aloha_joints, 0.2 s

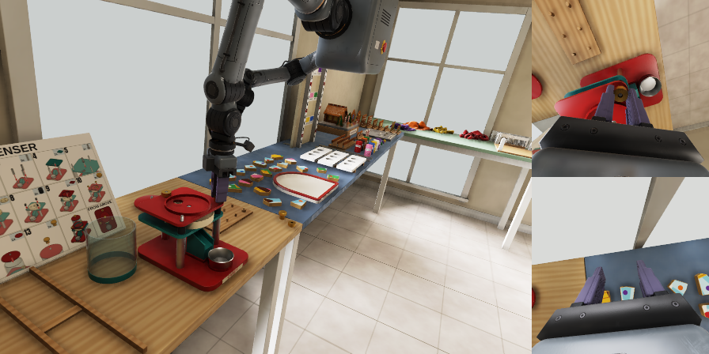R joints 53 -1 -86 74 -61 -68 -38, 486 95 198, 55 -3 -84, 1 -100 4, 57. L joints -4 105 -72 111 -14 -5 155, 118 570 171, -1 -1 -100, -86 51 0, 24. Torso joints 765. Base. Camera -370 1253 550, 43 -83 -35, -86 -50 12
[-0.061, 1.824, -1.259, 1.930, -0.246, -0.083, 2.710, 0.26, 0.925, -0.026, -1.497, 1.291, -1.063, -1.178, -0.663, 0.61, 0.765, 0.000, 0.000, 0.000]

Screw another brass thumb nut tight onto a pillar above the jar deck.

[-0.068, 1.825, -1.253, 1.931, -0.246, -0.084, 2.649, 0.13, 0.925, -0.026, -1.497, 1.291, -1.063, -1.178, -0.663, 0.61, 0.765, 0.000, 0.000, 0.000]
